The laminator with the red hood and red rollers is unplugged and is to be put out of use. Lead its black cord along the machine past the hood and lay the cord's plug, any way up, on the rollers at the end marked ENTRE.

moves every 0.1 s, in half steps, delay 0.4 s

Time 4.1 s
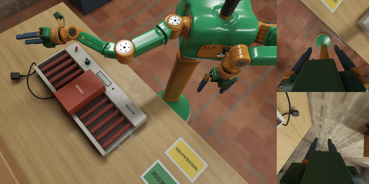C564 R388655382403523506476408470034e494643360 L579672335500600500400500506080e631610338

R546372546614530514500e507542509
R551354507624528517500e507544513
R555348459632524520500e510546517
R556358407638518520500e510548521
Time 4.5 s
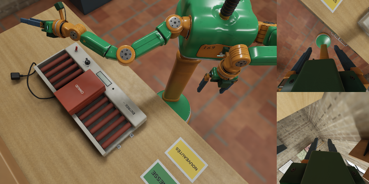C564 R392644400407507537466442426034e494650361 L579672335500600500400500506080e631610338

R558386360642514517500e510550527
R557428324648512517500e511550537
R549484303652512512500e510550549
R546536299656516512500e508548566
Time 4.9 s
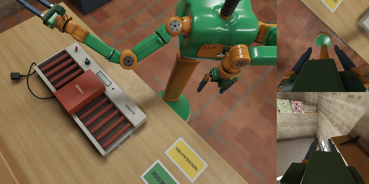C564 R403611395418453533452526416034e496662365 L579672335500600500400500506080e631609338

R542580318660522514500e505538574
R539610348660528520500e499526580
R536620384657530530500e493512583
R536618414650528541500e489498581
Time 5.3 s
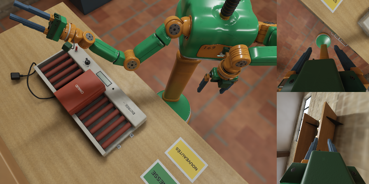C564 R411604361424437485442577474034e499669369 L579672335500600500400500506080e631610338

R537612438641526548500e487486575
R536606459629522553500e488478569
R536596477619516554500e487474561
R535586489609512552500e489472553
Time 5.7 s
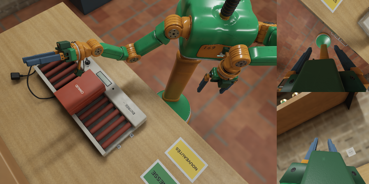C564 R420629329423473443437529572034e499676387 L579672335500600500400500506080e631610338

R534576495597508552500e490470545
R534564501585504549500e491470537
R535554505572500544500e493472531
R533544505560500539500e492474525
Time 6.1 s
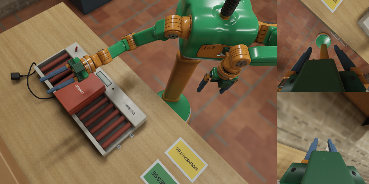C564 R426647323420493440451449571034e498673397 L579672335500600500400500506080e631610338

R529536505549498534500e494476519
R526526504539496527500e495482514
R522518504528496520500e497486512
R516514503519498512500e496490504
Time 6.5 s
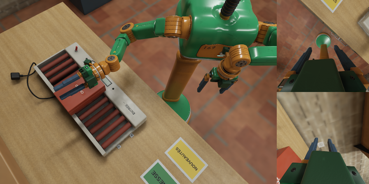C564 R432660323419500441480406528034e497668406 L579672335500600500400500506080e631610338

R508506503511500507500e498494500
Re498498500
hold
hold
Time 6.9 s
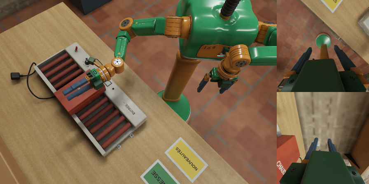C564 R437666323420500440498400503034e496664409 L579672335500600500400500506080e630610338

hold
hold
R528506494500494500500 L498514480492506503460
R557516485500488500500 L490530455484512505460
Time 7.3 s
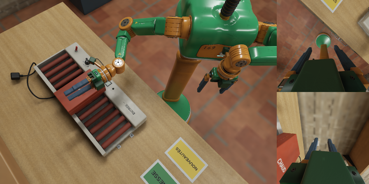C564 R438666323420500440500400500034e495663410 L579672335500600500400500506080e630610338

R584526478500482500500 L486540433481518508460
R600530473498476500500e519520508 L483544423477522508460
R610532470498474500500e519520506 L483548419475522510460
R612534470500474500500 L481548419473522510500
R614534470500472500500 L481546417473522510500
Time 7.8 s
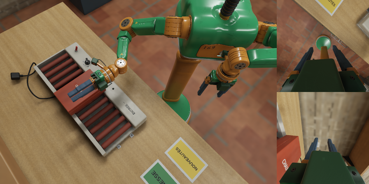C564 R445669321423500436500400500034e498666411 L577676329498600494401498512048e630613336

R614534468500472500500 L479546418473522510500
R614536468500472500500 L479546418473522510500
R614536470500472500500e519528488 L481546419471522511500
R616536472500472500500 L481544419471524511500
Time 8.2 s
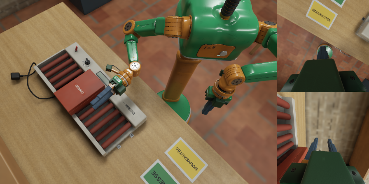C564 R467676315435500424500400500034e502671411 L573686312489597479404495528000e629620332

R616534472500472500500 L479544420473524510500
R616534476500472500500 L479544420473522510500
R617536483500472500500 L481546423473522510500
R618538493500472500500 L484556437477518508500
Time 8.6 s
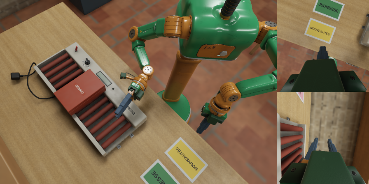C564 R491683308450499413500400500034e508678409 L568697294478591465410495544000e629629330

R617538502500474500500e528516496 L490566455482512506500
R616540512500474500500 L496564476490506503500
R614540520502476500500 L499552494
R613540530502478500500 L502528502
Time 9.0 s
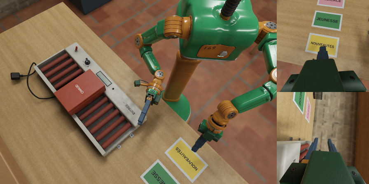C564 R514690304466499406500400501034e516685407 L563707278466582455419498558000e625641329

R612540536500478500500 L502508502
R610540538500478500500 L502500502498500500500
R608540539500478500500
R608542539500478500500
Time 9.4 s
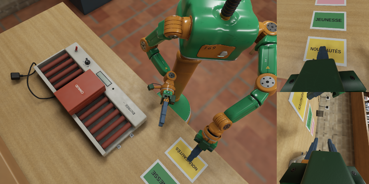C564 R537699306481500402500400500034e523688408 L562719274462579452421500561000e621650331

R606544539502480500500
R597554531502480500500
R585564525500482500500
R562560515500486500500 L502500502
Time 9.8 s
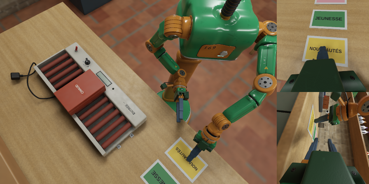C564 R557706313493499400500400501034e528689408 L562719274462579451421500561000e621650331

R541548508502490500500
R522528504
hold
hold
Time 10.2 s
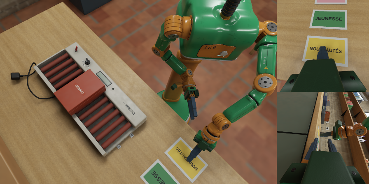C564 R578718320506498400500400502034e539692402 L562719273462579451421500561000e621650331

hold
hold
hold
R498500500 L502498504
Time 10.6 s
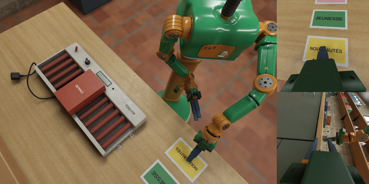C564 R582723320509499400500400501034e541693400 L562720273462579451421500561000e621650331

hold
hold
L500500504
hold
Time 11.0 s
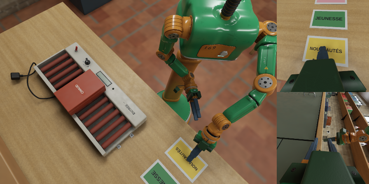C564 R582723320509500400500400500034e541693400 L562720273462579451421500561000e621650331

L500500504
L497502506
L493504507
L493506509
L493506507
L493506507
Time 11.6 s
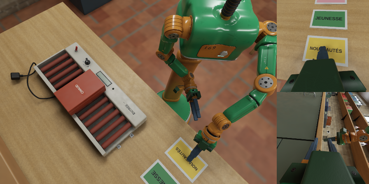C564 R582723320509500400500400500034e540693400 L562720274462579451421500561000e621650331

L497506506
L500506504
L502508502
L500508502
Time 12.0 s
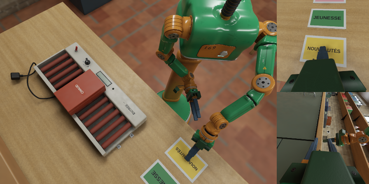C564 R582723320509500400500400500034e540693400 L560721275462579451421500561000e620651332

L500500502
hold
hold
L502500504
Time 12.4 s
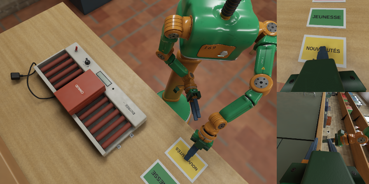C564 R582723321509499400500400501034e541693400 L560722275462578451421500561000e619652332

hold
hold
hold
L500500502
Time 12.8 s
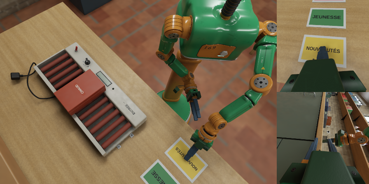C564 R582723320509500400500400500034e541693400 L560722275462579451421500561000e619652332

hold
L511502511
L524502522
L533504529
L533508531
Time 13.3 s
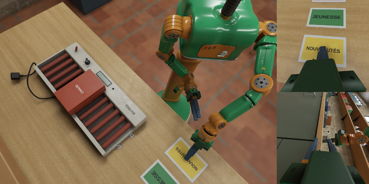C564 R582723320509500400500400500034e540693400 L560722275462579451421500561000e619652332

L533512529
L533516529
L533522527
L533526527
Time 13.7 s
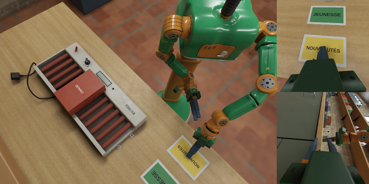C564 R582723320509500400500400500034e540693400 L563722278462578451421500561000e625650330

L537528529
L539532531
L539536529
L537538527
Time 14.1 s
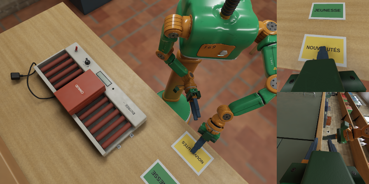C564 R582723321509499400500400501034e541693400 L569722284461577449421500562000e635650330

L501504494500500500510
L495504488502500500505
L495504488
hold
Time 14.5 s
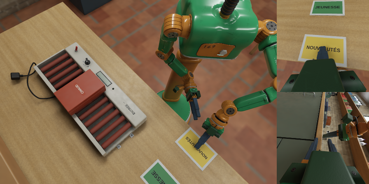C564 R581723321509499400500400501034e541693400 L575722289459575448421500562000e642651332

hold
R500500502
L502504504
L507504507
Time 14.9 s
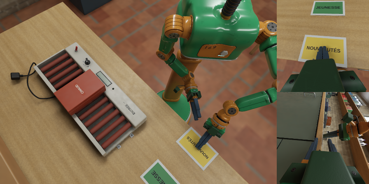C564 R582723320509500400500400500034e541693400 L575722287459575448421499562000e642651331

L509504509
L511504511
L511504513
L511504511
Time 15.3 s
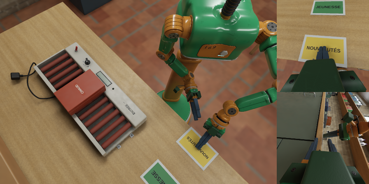C564 R582723320509500400500400500034e541693400 L575722288459575448421500562000e642651331

L511504511
L511504511
L511504511
L509504511
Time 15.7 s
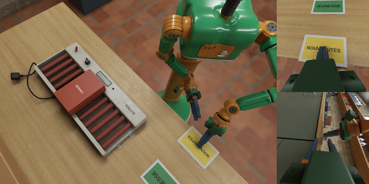C564 R582723320509499400500400500034e541693400 L576722289459575448421500562000e644651332

L509504511
L511504511
L511504511
L509504509
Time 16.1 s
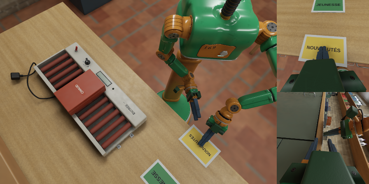C564 R582723320509500400500400500034e541693400 L578722291459575448421500562000e646651332

hold
hold
hold
R494500482500500500490
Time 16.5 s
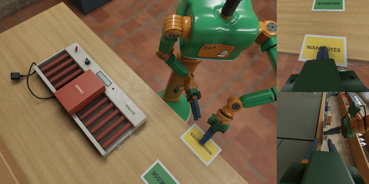C564 R582723320509500400500400500034e541693400 L580722293459575448421500562000e648651333

R491498465
R490498457
R490498459500502500500
R491500463
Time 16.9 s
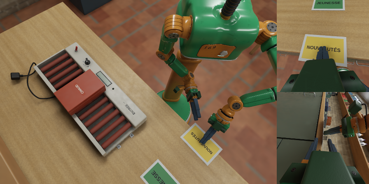C564 R582723319509499400500400501028e541693399 L581722293459575448421500562000e648651333

R491500469
R494500482
hold
hold
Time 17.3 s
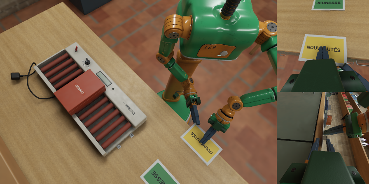C564 R580723310508499400500400501024e541694394 L581722293459575448421500562000e649651333

R500500502502500500476
hold
hold
hold
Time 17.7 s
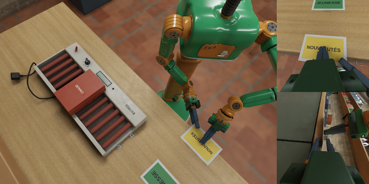C564 R579723308508499400500400501024e540694392 L581722293459575448421500562000e649651333

hold
hold
L502482504
L502460504
R500500502 L506438499
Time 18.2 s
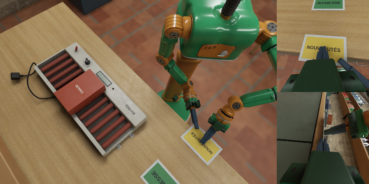C564 R579723308508500400500400500001e540694393 L581722293459575448421500562000e649651333

R500496504 L514426499
R494474505498502500500 L528424497
R484452505498506500500 L538430495
R462436501500510500500 L542434494500500502500
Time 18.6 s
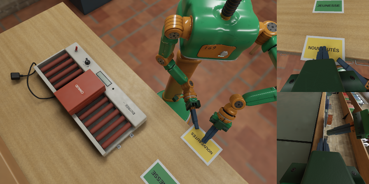C564 R579723307508500400500400500001e540694393 L581716293459576449421500562000e650648333

R436432498500512500500 L542436494
R415438492498516500500 L536446495
R400448487498518500500 L524462496e518468518
R396452485498520500500 L512480499
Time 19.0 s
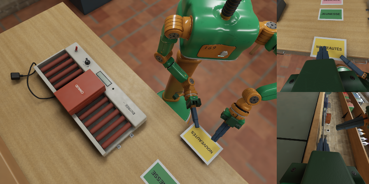C564 R575714308505501400500400499001e537693398 L589699292459576449421500562000e658634337

R394454485498520500500e476488518
R394454487498520500500e479488514
R395454489498520500500
R395456495498522500500
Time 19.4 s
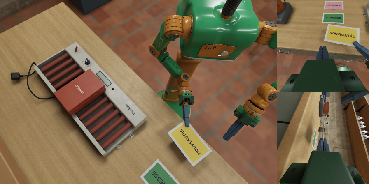C564 R559704306496501400500400499001e531691404 L595691291459575449422499562000e663629340

R396456501498524500500
R395458511500524500500
R393460520500526500500
R392462530500528500500
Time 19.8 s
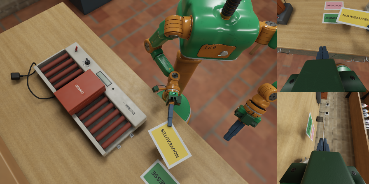C564 R535693303481501402500400499001e524688407 L595691291459575449421500562000e663628341

R395462538502530498500
R398464545502530498500
R398468549502530498500e474470522
R398470553502530498500e476466524
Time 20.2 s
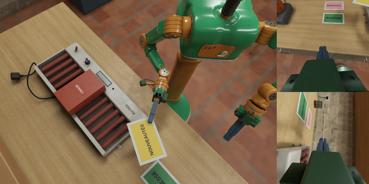C564 R513685306465501406499400499001e517683411 L595691291459575449421500562000e663628341

R401468555502532498500e480468522
R401468557502532500500
R401468557502532500500
R401468557502532498500
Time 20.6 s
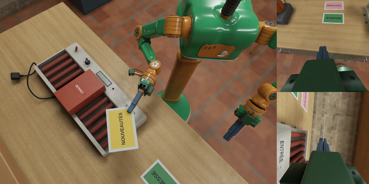C564 R492678315448505415497400497001e510676416 L595691291459575449421500562000e663628341

R401468557502532498500e499488512
R403472561504532498500e511506507
R404476567506534497500e512514501
R408482572510534495500e503510494
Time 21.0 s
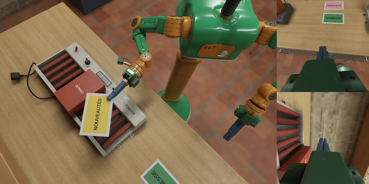C564 R471672326432507427494400495001e507669421 L595691291459575449421500562000e663628341

R414488574513536493500e493504491
R427496577515536491500e491506485
R437504576517534488500e489502485
R448512575519532486500
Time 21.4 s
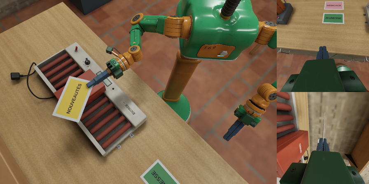C564 R453667337420512441491401493001e508669422 L595691291459576449421500562000e663628341

R456514572521532486500e483494485
R460516572521532486500e482500480
R460518572521532484500e480496482
R462518574521530484500
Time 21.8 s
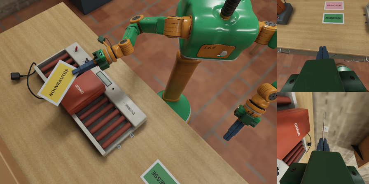C564 R437668353410526465479404483001e506668420 L594691291459576449421500562000e663628341

R462518574521530486500
R458528572519526488500
R454536568515522491500
R461538554
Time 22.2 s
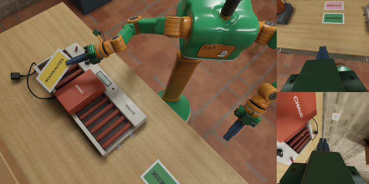C564 R428672367409540489464410475001e502667417 L594691291459576449421500562000e663628341

R473532537504506498500
R488520521
hold
hold
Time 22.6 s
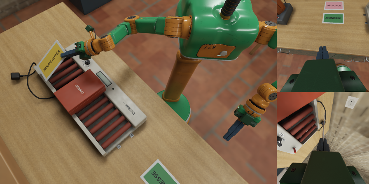C564 R420677379411546506454416471001e500665416 L594691291459576449421500562000e663628341

R502498502
hold
hold
R489508493
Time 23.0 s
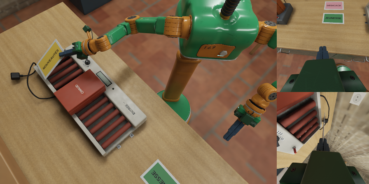C564 R417681382412547508453416471001e501665416 L595691291459576449421500562000e663628341

R476518484
R470526479
R470526477
R470526477
R470524477
